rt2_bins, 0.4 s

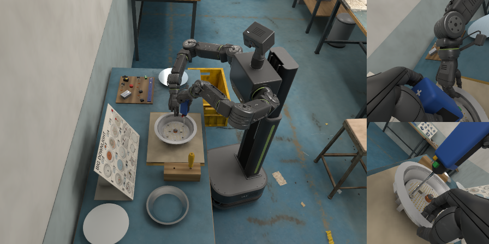R 463 -74 75, 4 14 -99, 26 96 15, 14, tips 13 28 104, 20 54 106, 6 55 105, -9 36 47, -18 35 43. L 441 5 227, -2 -3 -100, -71 70 -1, 36, tips 12 -14 104, 20 -62 105, 6 -62 105, -9 -36 47, -18 -35 42. Base. Camera 847 1167 1410, -22 -64 -74, -96 28 5

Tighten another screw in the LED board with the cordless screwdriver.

0 128 128 128 128 128 128 255 128 128 128 128 128 128 128 128 128 128 128 128 128 128 128 128 128 128 128 128 128 190 128 128 128 128 128 128 128 128 128 128 128 128 128 128 128 128 128 128
